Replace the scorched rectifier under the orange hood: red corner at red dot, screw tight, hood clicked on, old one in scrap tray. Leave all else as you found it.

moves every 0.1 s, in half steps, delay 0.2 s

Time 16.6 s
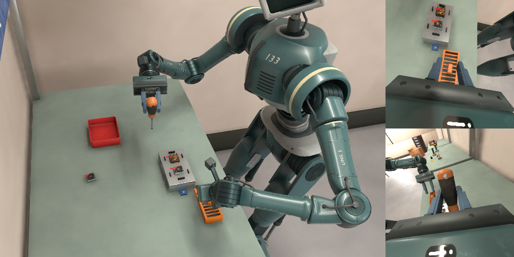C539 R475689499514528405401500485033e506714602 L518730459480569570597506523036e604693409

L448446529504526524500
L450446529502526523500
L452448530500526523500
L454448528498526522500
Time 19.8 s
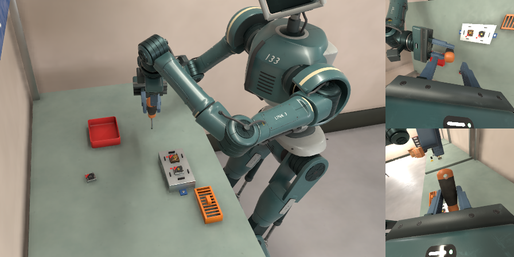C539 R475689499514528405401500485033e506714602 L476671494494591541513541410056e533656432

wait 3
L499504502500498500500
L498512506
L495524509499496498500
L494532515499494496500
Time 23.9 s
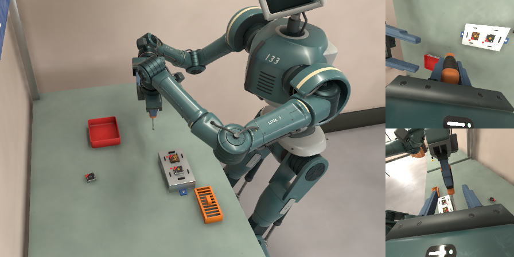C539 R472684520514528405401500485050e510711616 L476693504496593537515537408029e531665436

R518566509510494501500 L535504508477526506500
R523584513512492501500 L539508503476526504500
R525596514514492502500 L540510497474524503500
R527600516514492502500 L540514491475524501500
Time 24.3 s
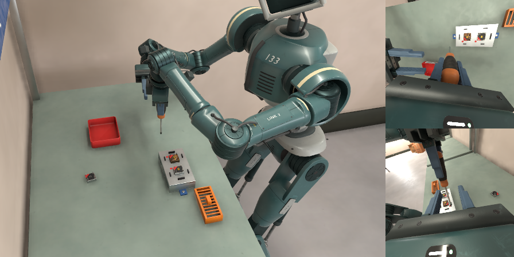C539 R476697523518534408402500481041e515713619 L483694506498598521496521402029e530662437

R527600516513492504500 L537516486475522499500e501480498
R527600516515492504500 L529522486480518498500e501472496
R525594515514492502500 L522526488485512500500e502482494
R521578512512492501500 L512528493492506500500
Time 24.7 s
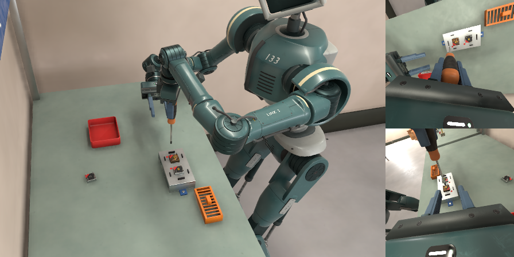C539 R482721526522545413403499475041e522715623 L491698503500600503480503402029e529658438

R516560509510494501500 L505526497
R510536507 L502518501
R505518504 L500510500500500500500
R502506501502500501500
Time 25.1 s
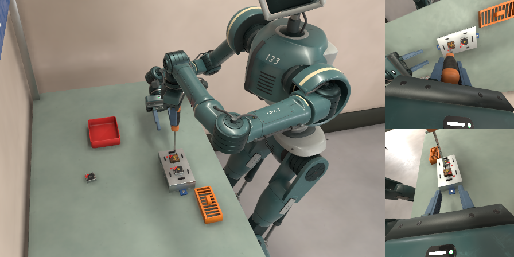C539 R485732528525549417404500472041e526716625 L493703502500600500478500402029e530659437

hold
hold
hold
hold
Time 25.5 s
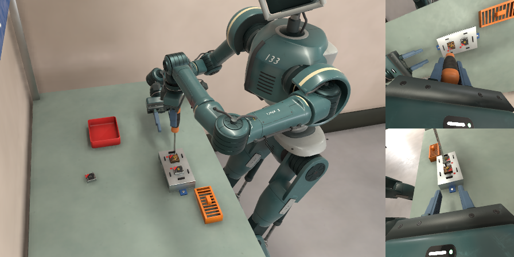C539 R485732528525550417404500472041e526716625 L493703502500600500478500402029e530659437

L501502496
L500504494
L498506493
L498506493
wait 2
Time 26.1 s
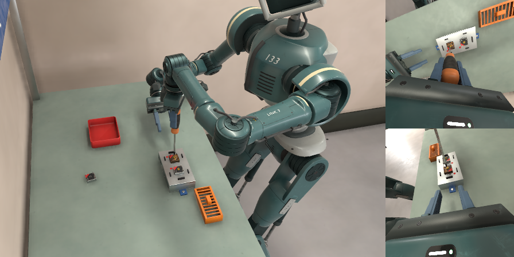C539 R485732528525550417404500472041e526716625 L492704501500600500478500402029e530659436

L500500500
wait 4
L500502500
L501506498
L501510498
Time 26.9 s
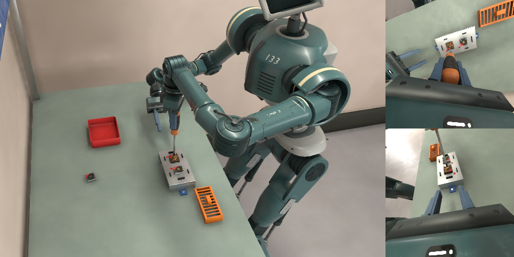C539 R485732528525550417404500472041e526716625 L492705501500600500478500402029e530660436

L500510500
L500510500
L500512500500494500500
L500512500500456500500
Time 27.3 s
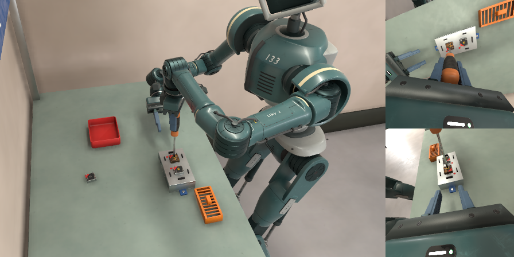C539 R485732528525550417404500472041e526716625 L492706500500600500478500403029e530660436

L500512500501414498500
L500512500499392498500
L500510500499388498500
L501510498501388498500
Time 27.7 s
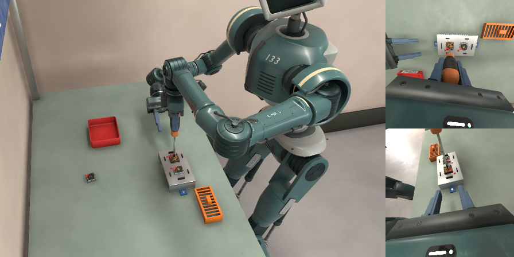C539 R485732528525550417404500472041e526716625 L492706501500600500529500404029e530661436

L501510498501388498500
L500510500501388498500
L500510500499388498500
L500510500499388498500
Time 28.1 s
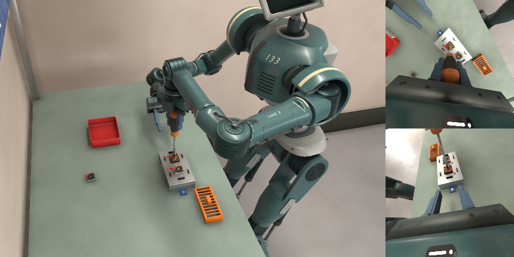C539 R485732528525550417404500472041e526716625 L492706500500600500590500456029e531661436

L501508498501388498500
L501508498500388500500
L500508500498388499500
L500508500499390498500
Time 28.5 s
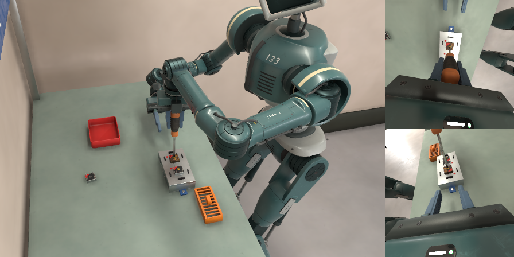C539 R485732528525550417404500472041e526716625 L493706500500600500589500545029e531662436

L499508498501388498500
L501508498501388498500
L500508500498388499500
L500508500498388499500
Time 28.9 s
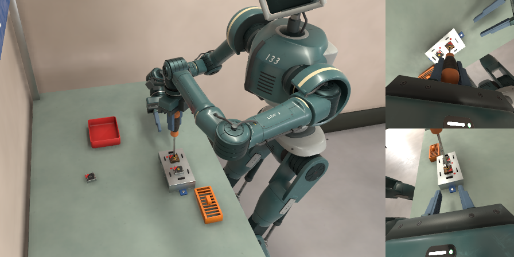C539 R485732528525550417404500472041e526716625 L492706500500600501538499593029e531663436

L500508500499388498500
L501508498501388498500e502518501
L501508498499388498500
L500508500499390498500
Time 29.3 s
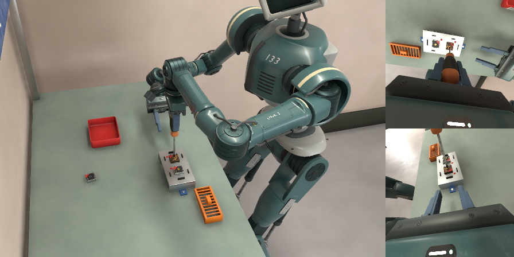C539 R485732528525550417404500472041e526716625 L493706500500600500449500586029e531664436

L500508500499390498500e501484496
Re504504495 L500508500498388499500e501480496
L500508500498394499500e501492496
L500508500498434499500
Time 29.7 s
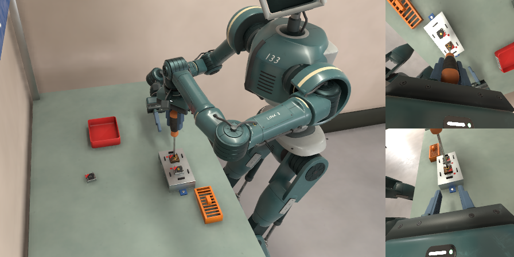C539 R485732528525550417404500472041e526716624 L493706500500600500405500532029e531662436

R498500501 L501508498500476500500
hold
hold
L498498499
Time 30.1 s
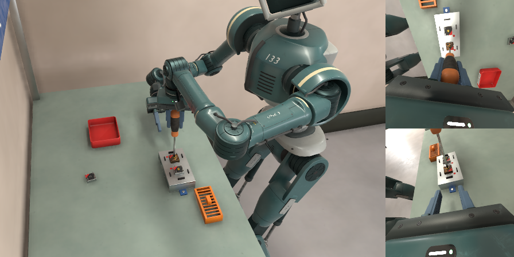C539 R485732528525550417404500472041e526717624 L493706500499600500400499503029e531662436

L498490499499506498500
L500488500500544500500
L502492501499588502500
L500498500499608502500
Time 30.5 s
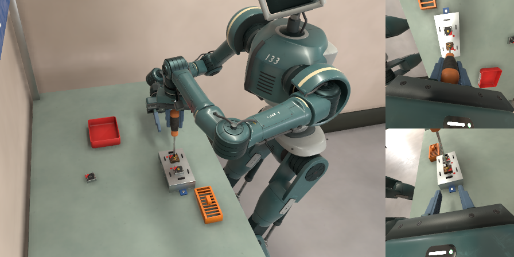C539 R485732528525550417404500472041e526717624 L493705500500600500403500525029e530661436

L500500500500612500500
L500500500502612501500
L500500500501612502500
L500500500499612502500
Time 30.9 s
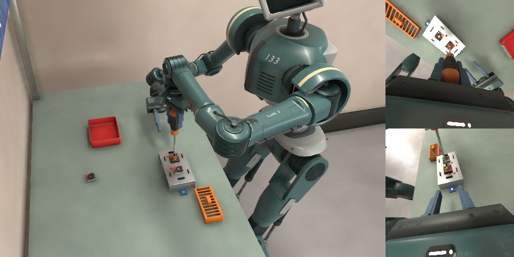C539 R485732528525550417404500472041e526717624 L493705500500600500444500583029e530661436

L500500500499612502500
L500500500500612500500
L500500500502612501500
L500500500502612501500
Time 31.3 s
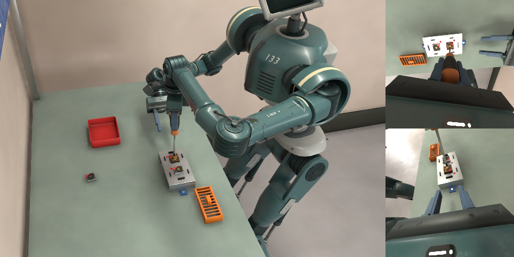C539 R485732528525550417404500472041e526717624 L493705500500600500524500597029e530660436

L500500500499612502500
L500500500499612502500
L500500500501612502500
L500500500502612501500
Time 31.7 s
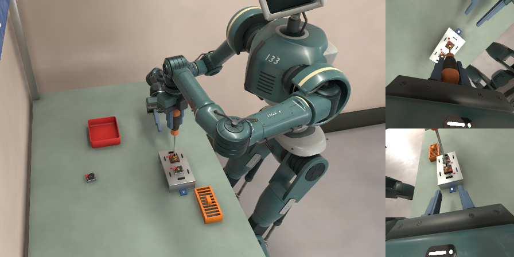C539 R485732528525550417404500472041e526717624 L493705500500600500592500539029e530660436

L500498500500612500500
L500498500499612502500
L500500500499612502500
L500500500499612502500
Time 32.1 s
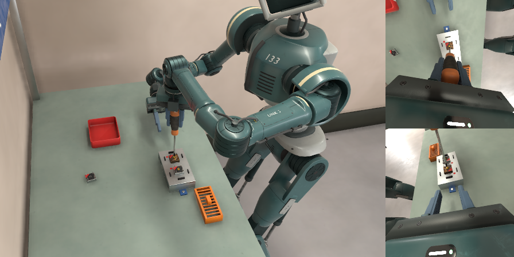C539 R485732528525550417404500472041e526717624 L493705500500600500595500468029e530660436

L499500502500612500500
L499500502500612500500
L500500500502606501500
L500504500501582502500
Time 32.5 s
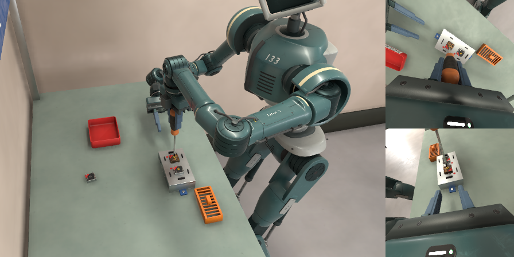C539 R485732528525550417404500472041e526717624 L493705501500600500540500408029e530659436

L500508500499550502500
L500512500500510500500
L500512500501472498500
L500508500500436500500
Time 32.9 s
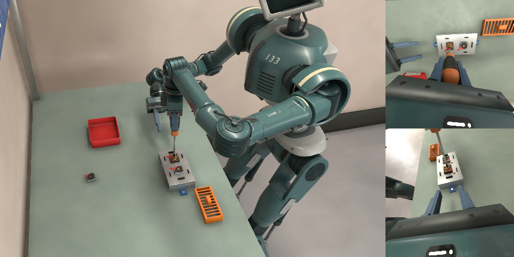C539 R485732528525550417404500472041e526717624 L492706501500600500502500400029e530660436

L500508500500410500500
L500508500501398498500
L499508498501396498500
L501508498501396498500
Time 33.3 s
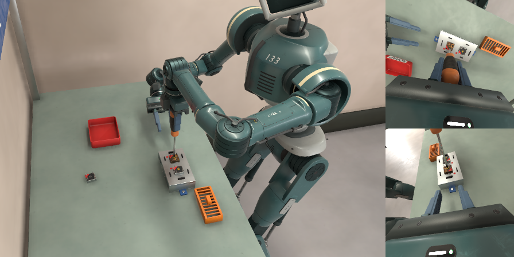C539 R485732528525550417404500472041e526717624 L492706500500600500564500423029e530661436

L500508500501394498500
L500508500499394498500
L500508500499396498500
L501508498500396500500
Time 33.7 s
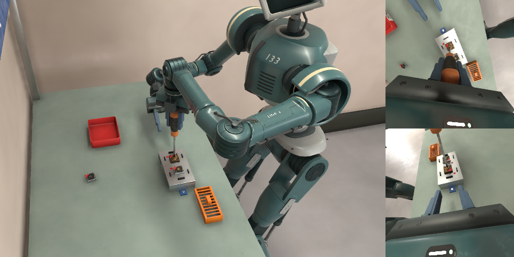C539 R485732528525550417404500472041e526717624 L492706500500600500598500480029e530661436

L501508498500394500500
L500508500501394498500
L500508500499396498500
L500508500499396498500
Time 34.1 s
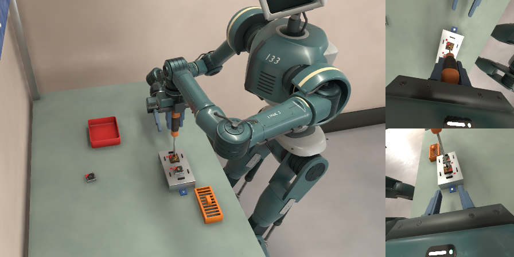C539 R485732528525550417404500472041e526717624 L492706500500600500580500561029e531662436

L501508498501394498500
L501508498500394500500
L500510500498396499500
L500510500499396498500
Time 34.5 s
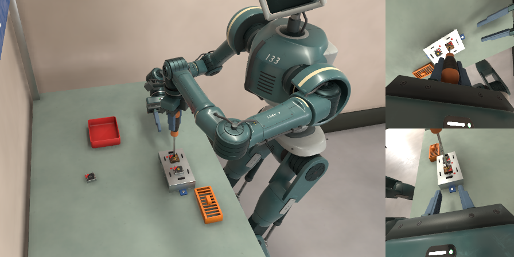C539 R485732528525550417404500472041e526717624 L493706500500600500516500599029e531662436

L500510500499394498500
L501510498501394498500
L501510498501396498500
L500510500499396498500
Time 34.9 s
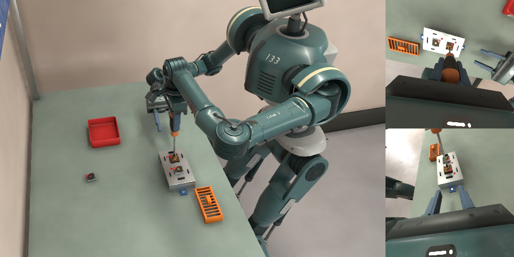C539 R485732528525550417404500472041e526717624 L493706500500600500451500587029e530663436

L500510500499396498500
L500510500498394499500
L501510498500402500500
L501510498500438500500
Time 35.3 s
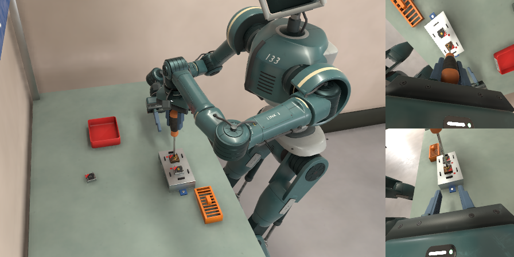C539 R485732528525550417404500472041e526717624 L493706501500600500404500530029e530664436

L500510500500476500500
hold
hold
L498500499
